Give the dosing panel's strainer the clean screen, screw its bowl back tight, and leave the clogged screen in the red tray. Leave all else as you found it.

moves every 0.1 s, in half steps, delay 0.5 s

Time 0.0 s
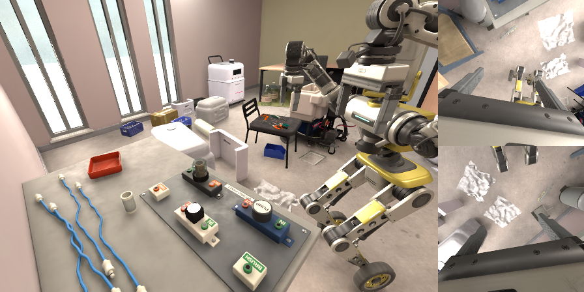C529 R572571458500600500513500401110e605528521 L581552359500600500486500599110e646524347

hold
B500500505
B500500517
B500500533
R500500497 L503500497 B500500547
B500500558
B500500566
B500500569
B500500567
L500500500 B500500561
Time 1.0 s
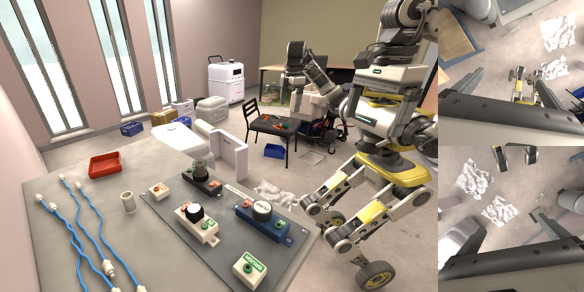C529 R571571449500600500522500403110e599528515 L589552351500600500477500597110e656524345

B500500551
B500500537
L499500501 B500500522
B502500507
R500500503 L496500502 B508500498
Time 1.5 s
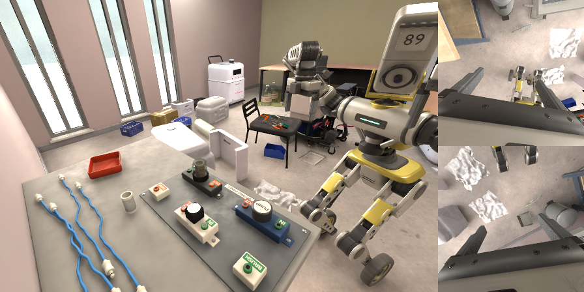C529 R574571424500600500546500411110e584528494 L615552333500600500454500589110e681524344

B518500495
B529500494
B539500492
B548500491
B555499489
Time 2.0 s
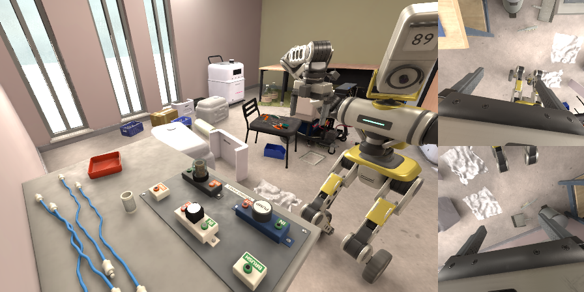C529 R575571416500600500552500415110e580528487 L622551329500600500448500585110e687524344

B560499488
B564499487
B567499487
B567499487
L500500500 B565499487
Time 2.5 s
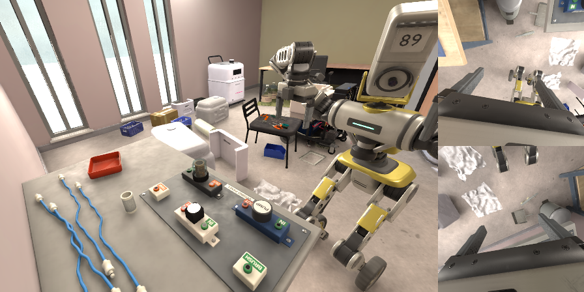C529 R555571408500600500549500413110e562528479 L599552319500600500450500587110e665524332

R500500500 B562499487
B557500488
B550500490
B542500491
B533499493
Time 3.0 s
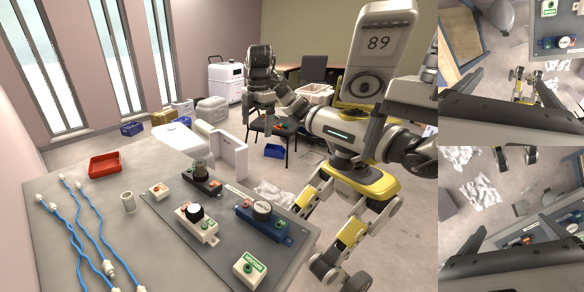C529 R521571396500600500545500411110e532528466 L562552305500600500455500589110e628524315

B524500495
B513500498
hold
hold
hold
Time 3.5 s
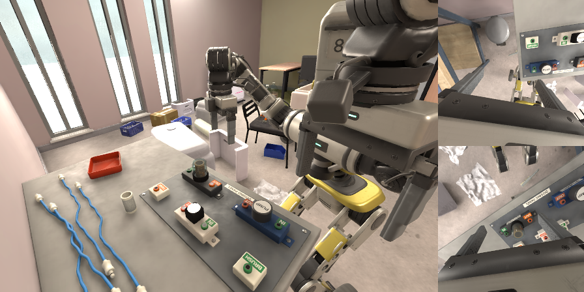C529 R497571388500600500541500409110e511528458 L534552296501600500458500591110e601524304

hold
hold
hold
R500500500500540500460
R500500500500580500460e520482499
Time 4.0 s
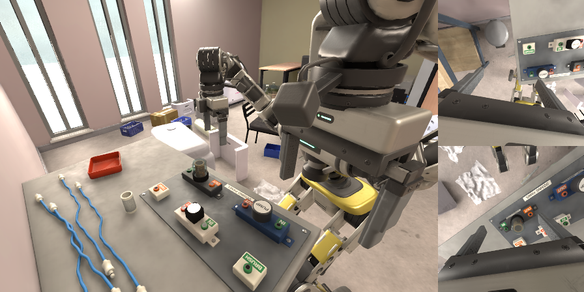C529 R494571388500600500541500409110e508528457 L531552295500600500459500591110e597524302

R500500500500596500460
R500500500500596500484e528476496
R500500500500596500500
R501498499500596500500e513490498
R500500500500596500500e500500500
R499500501500596500500
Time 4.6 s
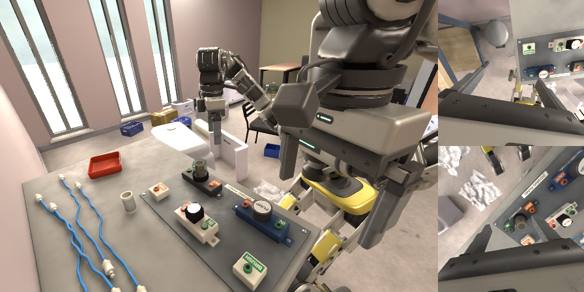C529 R494571387500600500504500400070e511525457 L531552295500600500459500591110e597524302

R500500500500596500500e501500501
R501500499500596500500e493506502
R500502500500596500500e499502501
R500500500500598500500e500500500
R500498500500598500500e503498500
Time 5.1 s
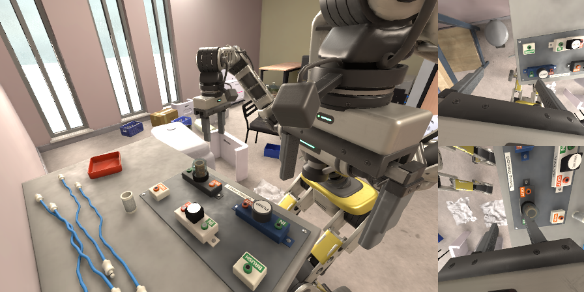C529 R494571388500600500424500435056e515522456 L531552295500600500459500591110e597524302

R497500503499590501500e500500506
R492502512493560504500
R482502522487528507500e492514547
R473502535481514512500e488526571
R466502542476514516500e490536587
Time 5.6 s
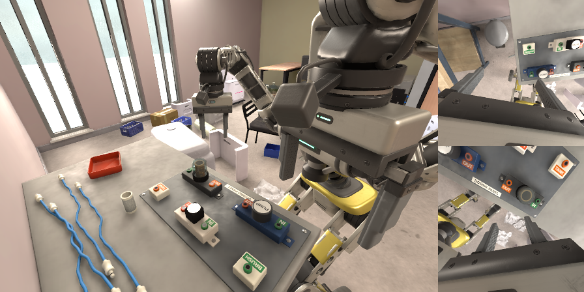C529 R494571387500600500402500521056e515522456 L531552295500600500459500591110e597524302

R463500545474514519500e493542589
R463500545475516521500e494548588
R465502546475516521500e498554584
R463502548477516522500e501560578
R462500549477516522500e504564572
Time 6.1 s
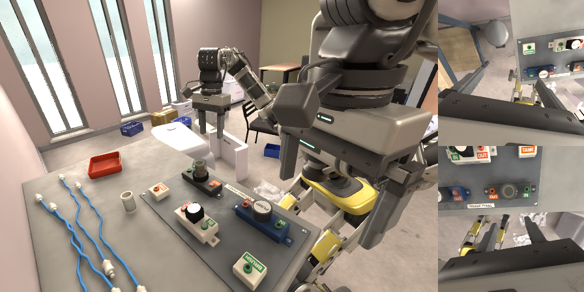C529 R490571393492599489419500558056e513527471 L531552294500600500459500591110e597524302

R460498548478516523500
R462500549478516523500
R463500548480516525500e513570556
R462498549480516525500
R462498549481516523500
